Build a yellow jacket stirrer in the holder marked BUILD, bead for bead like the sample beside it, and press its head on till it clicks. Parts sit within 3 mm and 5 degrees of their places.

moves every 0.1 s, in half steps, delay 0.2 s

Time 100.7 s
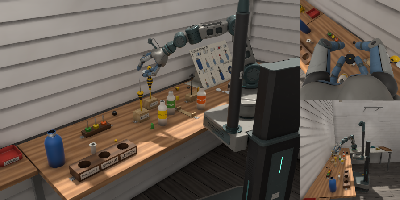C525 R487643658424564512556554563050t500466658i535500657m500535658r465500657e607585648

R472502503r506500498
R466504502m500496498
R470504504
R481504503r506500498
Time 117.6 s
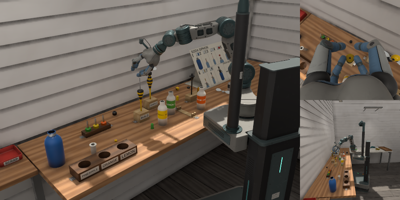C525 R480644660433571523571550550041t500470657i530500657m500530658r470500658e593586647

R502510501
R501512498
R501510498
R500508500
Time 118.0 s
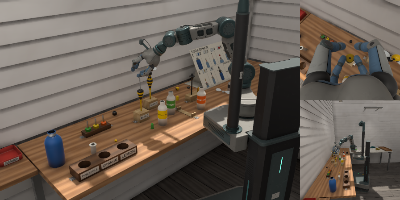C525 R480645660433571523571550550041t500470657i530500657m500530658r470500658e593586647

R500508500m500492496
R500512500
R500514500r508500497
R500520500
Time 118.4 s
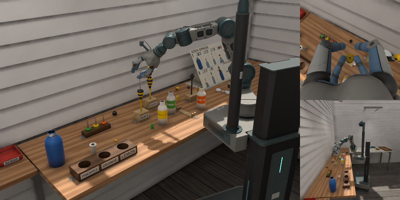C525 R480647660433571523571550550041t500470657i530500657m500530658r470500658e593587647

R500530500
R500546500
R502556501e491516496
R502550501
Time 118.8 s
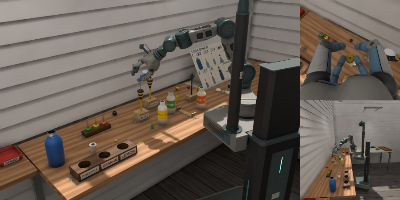C525 R480652660433571523571550551041t500470657i530500657m500530657r470500658e592587646

R500538500
R500528500m500493498r509500496
R500522500
hold
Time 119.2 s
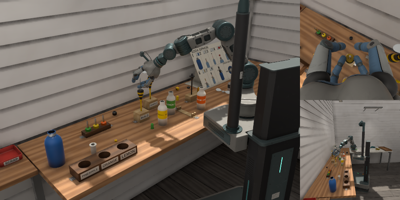C525 R480662660433571524571550550041t500470657i530500657m500530657r470500658e590590646

R500504500
Rr508500497
hold
hold
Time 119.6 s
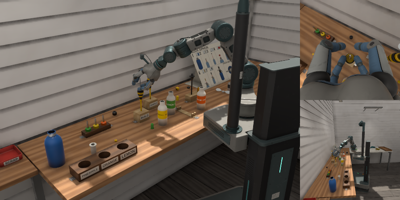C525 R480665660433571523571550550042t500470657i530500657m500531658r470500657e589591646

R497496501t500491500i509500500m500501498r498500498
R495492502m500504498r496500498
Rt500492500m500505498r494500499
Ri504500500m500505499r494500500
Rm500505501r494500501
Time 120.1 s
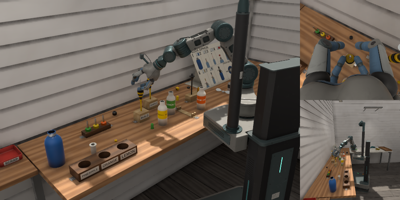C525 R479664660433571523571550551050t500464657i536500657m500532657r468500656e589591646

Rr496500502
Rm500503502
Rm500502501
hold
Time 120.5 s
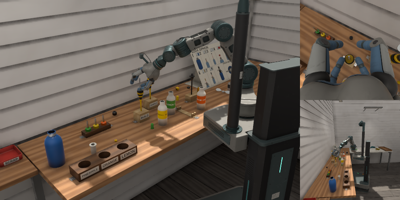C525 R479664660433571523571550551058t500461657i539500657m500538656r462500656e588591646

hold
hold
R503496499
R521476492
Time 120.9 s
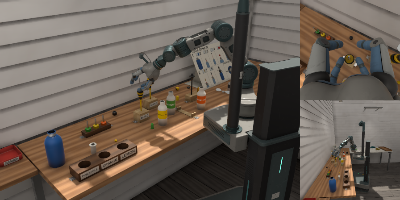C525 R479664660433571523571550551060t500461657i539500657m500539657r461500657e588591646

R544456491
R560446514502504496500
R564448544503510493500t500506500i494500500m500494500r506500500
R560456567505514489500t500504500i497500500m500497500r503500500
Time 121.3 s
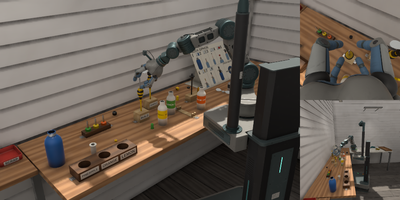C525 R485658659433571524571550551060t500460657i539500657m500539657r461500657e594588646

R557462578506514487500t500507498i489500497m500489497r511500497
R556464585506516487500t500504500i496500500m500496500r504500500
R555468586506518487500t500504500i496500500m500496500r504500500
R556472589506518487500i498500501m500498501r502500501
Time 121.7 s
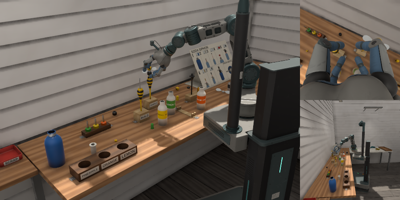C525 R498649674441574532579542545048t500466657i533500656m500533656r467500656e605584648

R555476588507518485500t500504501i497500501m500497501r503500501
R556482589507518485500i496500500m500496500r504500500
R555486586508520486500t500509497i486500495m500486495r514500495
R557490587508520486500t500502500i499500500m500499500r501500500
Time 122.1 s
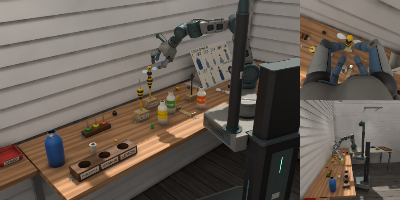C525 R511643693454578542587533536041t500470658i530500657m500530657r470500657e609583650

R555494588509520484500i501500501m500501501r499500501
R556498589509520484500
R555502588507520484500
R555510586507522485500t500499500
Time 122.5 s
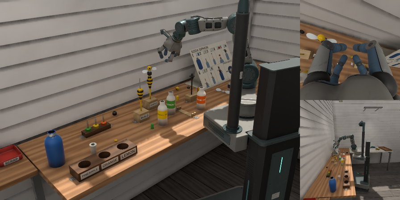C525 R523641712469579552595521524033t500474657i526500657m500526657r474500657e608583652

R555520586509522484500
R554530586509520484500
R551538582509520484500
R550550579508520486500e465526533
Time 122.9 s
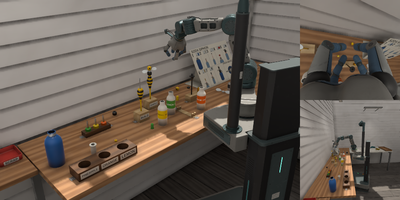C525 R536644731487579560599509510036t500472658i527500658m500527658r473500658e603585657

R548558574508520486500e465532535
R546566569508520486500e462534536
R540572566508518486500e459536538
R536578562508518486500e455546541
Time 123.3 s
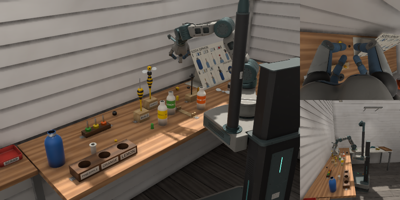C525 R547655748504576565600498495036t500472658i527500658m500527658r473500658e596590664

R535582558508518486500e452550542
R536584556508516488500
R532584556508514488500
R534584555508514488500
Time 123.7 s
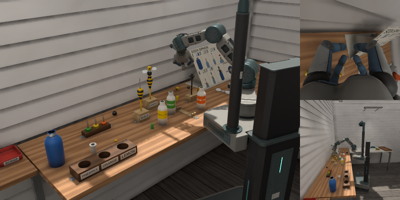C525 R556672761521571567598488482036t500472658i527500658m500527658r473500658e587599673

R532584552507514490500
R523578541505512494500
R514568526504508495500
R506556511503504497500
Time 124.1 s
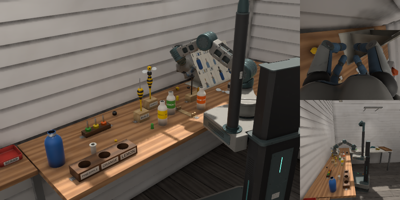C525 R564689773534566567594482470036t500472658i527500658m500527658r473500658e578612683

R501544503
R497524501
R498508499
hold
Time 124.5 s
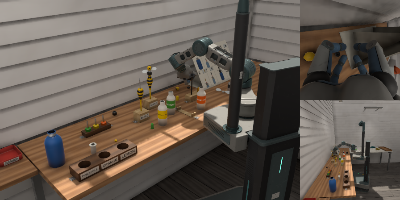C525 R565700775537564567592480467036t500472658i527500658m500527658r473500658e573621687

hold
R500512504
R500524511
R501530513
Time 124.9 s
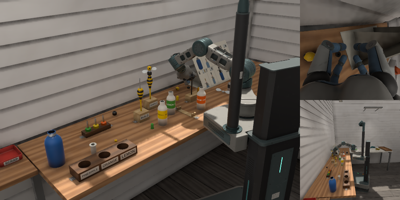C525 R565701775537564567593481467036t500472658i527500658m500527658r473500658e573622687

R502528510
R502522505
R501518503
R499514502
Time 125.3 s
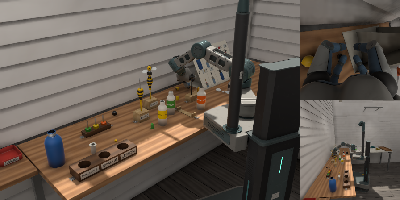C525 R565707778537565567592480467036t500472658i527500658m500527658r473500658e572626690

R498510499
R497504497
R495502491
R492500488r497500501
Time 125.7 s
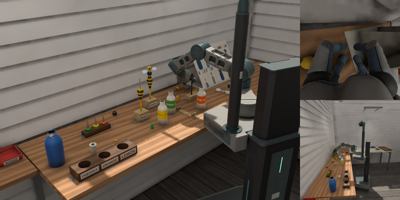C525 R565710778537564567592481467036t500472658i527500658m500527658r474500657e571628690

R490500482
R488500479501500498500r496500501
R487500476
R486502478r496500501
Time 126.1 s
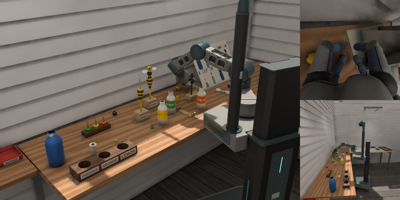C525 R563710775537564567593481468036t500472658i527500658m500527658r474500657e570628689

R489502482
R491502485r496500501
R493500490r495500501
R497496497
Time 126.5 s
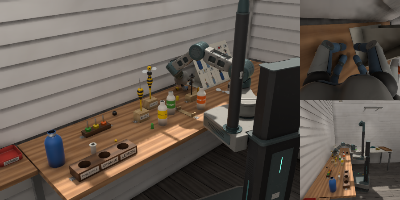C525 R560710770537564567592480468036t500472658i527500658m500527658r474500657e568627686

R500492500r495500502
R500482500r496500502
R499470497r498500501
R498464495r502500500e511482490
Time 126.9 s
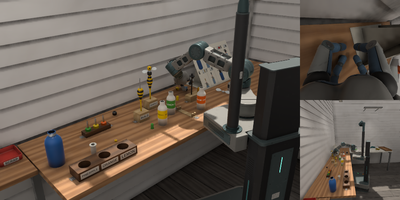C525 R560709769537564567592480468036t500472658i527500658m500527658r470500658e568626685

R496464494r503500499
R497478497
R498492499
hold
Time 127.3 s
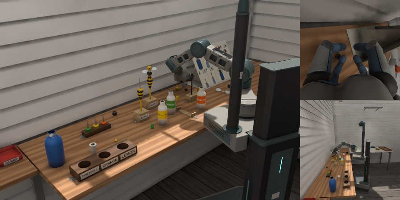C525 R559701768537564567593480468036t500472658i527500658m500527658r471500658e569623684

hold
R500494500499492513500t500494500i506500500m500506500r495500500
R500486500497484525500t500493500i507500500m500507500r494500500
R507482499495482531500r494500500
R505486498495482531500
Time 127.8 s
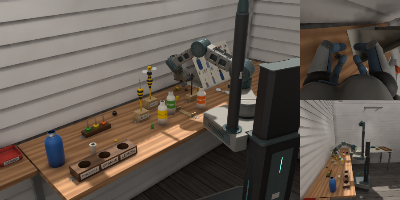C525 R558701768534565568594483470038t500471658i528500658m500528658r471500658e572620683

R501488498497482531500
R501488498497480531500
R503490499495480531500
R503490499495480531500
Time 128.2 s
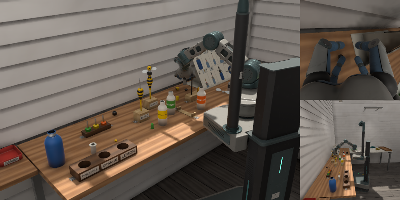C525 R559698768510572569598503482050t500465658i534500658m500534658r466500658e588610681

R501494498497482531500
R503500499497482531500
R502508501495480531500
R504510502495480531500
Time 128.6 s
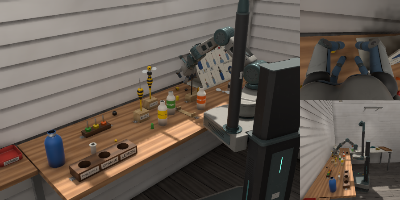C525 R558696768485573567597525495050t500465658i534500658m500534658r466500658e603605680

R504514502497480531500
R504516500498482530500
R504524502497488521500
R502530501500494511500
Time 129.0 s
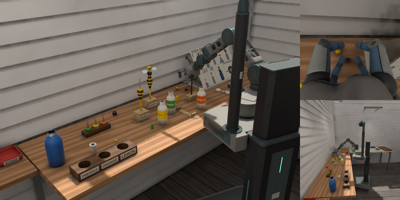C525 R558698768460568561589545507050t500465658i534500658m500534658r466500658e615606683

R500522500500496504500
hold
R502500501
hold
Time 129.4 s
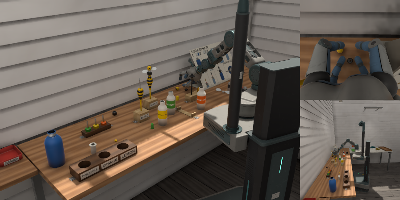C525 R558703767450564558583554512050t500465658i534500658m500534658r465500658e618610686

hold
hold
R501514498
R503528499
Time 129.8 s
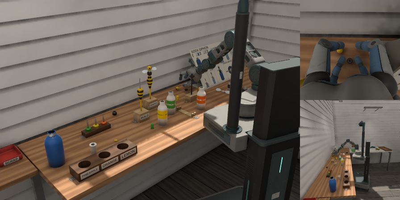C525 R558703768450564558583554512050t500465658i534500658m500534658r465500658e619611687

R503532499e499524506
R500528500
R501524498
R500520500
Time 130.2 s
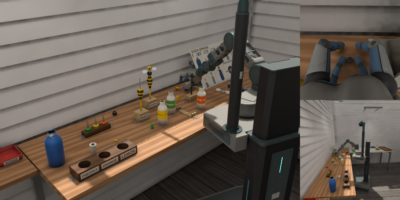C525 R558708767450564558583554512050t500465658i534500658m500534658r465500658e618613688

R500514500
R500506500t500505500i495500500m500495500r506500500
R500506500
R503506499t500505500i495500500m500495500
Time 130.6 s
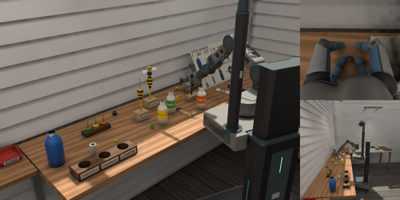C525 R559712767450564558583554512050t500465658i534500658m500534658r466500658e617616689

R503506497t500506500i495500500m500495500r505500500
Rt500503499i496500499m500497499r504500499
R501504498t500505498i492500497m500493497r508500497
hold
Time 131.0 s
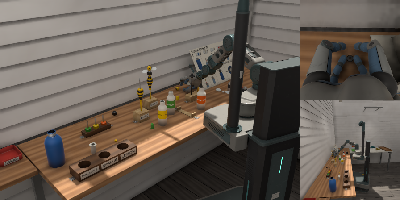C525 R559713767450564558583554512038t500471658i529500658m500528657r472500657e617617689

Rt500504499i493500498m500493498r508500498
Ri496500499r507500498
R500496500
R500492500
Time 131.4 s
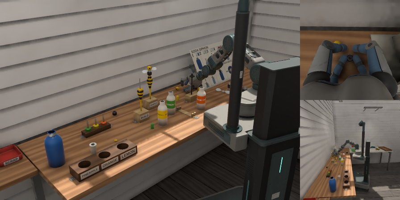C525 R559713767450564558583554512031t500476656i522500655m500526656r475500657e617617689

R500482500t500497502i506500503m500499501r499500501
R500470500
R500458500
R500454500
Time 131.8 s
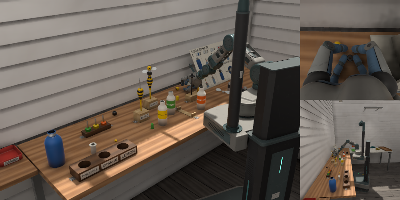C525 R559711767450564558583554512030t500477656i520500655m500526657r475500657e618616689

R500468500r501500499
Rm500498499
Rm500497499
Rr502500499
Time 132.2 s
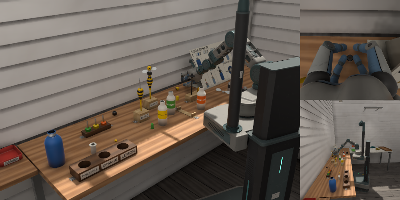C525 R559703767450564558583554512033t500475658i525500658m500527658r473500658e619611686

hold
Rr503500499
R500492500m500497499
R500462500
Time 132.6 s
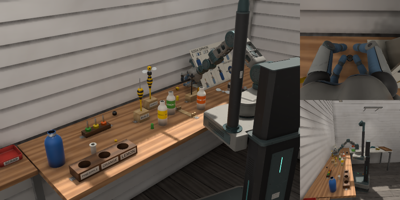C525 R559703767450564558583554512032t500475658i525500658m500526658r473500658e619611686

R500430500500498500500r503500499
R500406500500494500500r504500499
R500396500500492500500e528458467
R495392496500490500500m500497498e530464463
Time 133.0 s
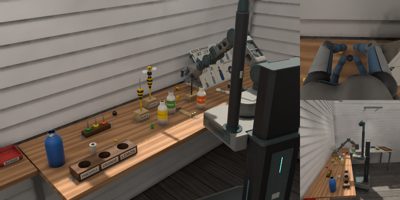C525 R559693767449564557583554513032t500475658i525500658m500526658r473500658e621606683

R490394489500490500500
R476404470500490500500r504500498
R461420450498490499500
R449434433498490499500
